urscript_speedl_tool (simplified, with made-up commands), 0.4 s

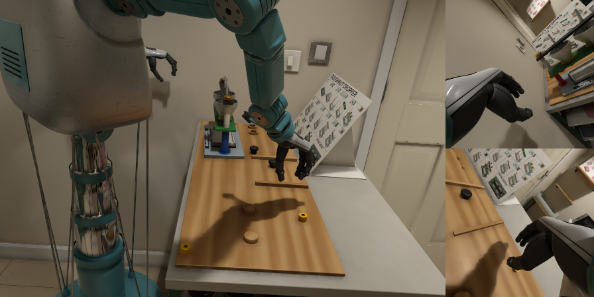R 205 422 805, 0 100 0, 91 0 42, 39, tips 15 20 125, 21 74 125, 4 73 125. L -204 320 1405, 39 91 16, -85 42 -33, 39, tips 15 -20 125, 21 -73 126, 4 -74 125. Base. Camera 532, 3 41 91, 100 -7 0

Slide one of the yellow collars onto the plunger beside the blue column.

right: speedl(in_tool([-0.143, 0.015, 0.103, 0.01, 0.00, 0.31]), a=5)
right: rq_move(153)
right: set_thumb([0.000, 0.000, 0.000])
right: set_index([0.000, 0.000, 0.000])
right: set_middle([0.000, 0.000, 0.000])
left: speedl(in_tool([0.000, 0.000, 0.000, 0.00, 0.00, 0.00]), a=5)
left: rq_move(151)
left: set_thumb([0.000, 0.000, 0.000])
left: set_index([0.000, 0.000, 0.000])
left: set_middle([0.000, 0.000, 0.000])
set_base([0.000, 0.000, 0.000])
